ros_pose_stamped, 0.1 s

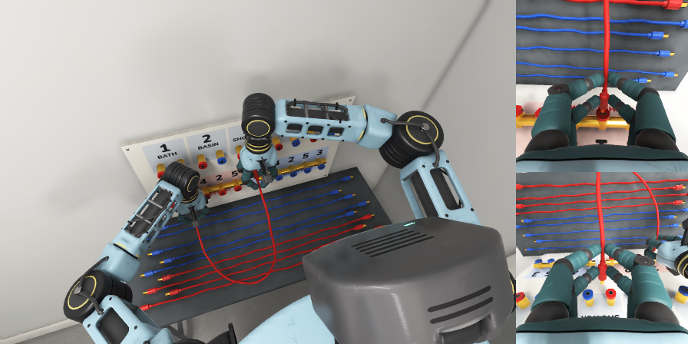R 461 14 336, 0 0 -100, 4 100 0, 2, tips 19 -8 132, 19 11 132, -19 12 131, -19 -11 131. L 514 200 143, 6 0 -100, -4 100 0, 2, tips 19 14 130, 19 -5 126, -19 -9 128, -19 15 130. Base. Camera 53 144 970, 55 -18 -82, -29 -96 1
right_pose: {position: {x: 0.4614, y: 0.0138, z: 0.3356}, orientation: {x: -0.021, y: -1.000, z: 0.001, w: 0.000}}
right_gripper: {position: 0.0025}
right_thumb: {thumb_x: 0.0186, thumb_y: -0.0082, thumb_z: 0.1318}
right_index: {index_x: 0.0186, index_y: 0.0105, index_z: 0.1319}
right_middle: {middle_x: -0.0186, middle_y: 0.0124, middle_z: 0.1309}
right_ring: {ring_x: -0.0186, ring_y: -0.0110, ring_z: 0.1305}
left_pose: {position: {x: 0.5135, y: 0.1996, z: 0.1433}, orientation: {x: -0.021, y: 0.999, z: 0.001, w: 0.031}}
left_gripper: {position: 0.0020}
left_thumb: {thumb_x: 0.0187, thumb_y: 0.0136, thumb_z: 0.1296}
left_index: {index_x: 0.0186, index_y: -0.0045, index_z: 0.1261}
left_middle: {middle_x: -0.0186, middle_y: -0.0088, middle_z: 0.1278}
left_ring: {ring_x: -0.0186, ring_y: 0.0153, ring_z: 0.1303}
base: {forward: 0.0000, left: 0.0000, turn_left: 0.000}

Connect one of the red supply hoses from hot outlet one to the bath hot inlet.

right_pose: {position: {x: 0.4613, y: 0.0139, z: 0.3358}, orientation: {x: -0.021, y: -1.000, z: 0.001, w: 0.001}}
right_gripper: {position: 0.0000}
right_thumb: {thumb_x: 0.0185, thumb_y: 0.0168, thumb_z: 0.1168}
right_index: {index_x: 0.0186, index_y: -0.0261, index_z: 0.1072}
right_middle: {middle_x: -0.0186, middle_y: -0.0205, middle_z: 0.1102}
right_ring: {ring_x: -0.0186, ring_y: 0.0216, ring_z: 0.1099}
left_pose: {position: {x: 0.5227, y: 0.1997, z: 0.1438}, orientation: {x: -0.021, y: 0.999, z: 0.002, w: 0.032}}
left_gripper: {position: 0.0000}
left_thumb: {thumb_x: 0.0187, thumb_y: -0.0058, thumb_z: 0.1203}
left_index: {index_x: 0.0186, index_y: 0.0158, index_z: 0.1138}
left_middle: {middle_x: -0.0186, middle_y: 0.0162, middle_z: 0.1133}
left_ring: {ring_x: -0.0186, ring_y: -0.0176, ring_z: 0.1112}
base: {forward: 0.0002, left: 0.0000, turn_left: 0.000}
